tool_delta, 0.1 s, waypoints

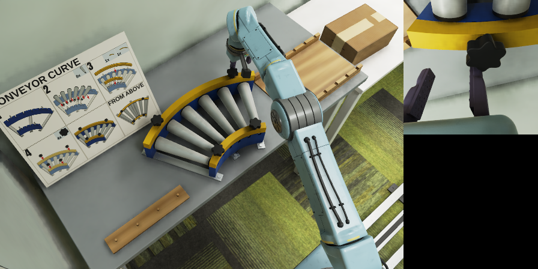R 105 881 792, -4 99 11, -90 1 -45, 49. Base. Camera 993, 0 86 52, 100 0 0

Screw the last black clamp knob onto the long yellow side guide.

R525490497499504500500 B500501500
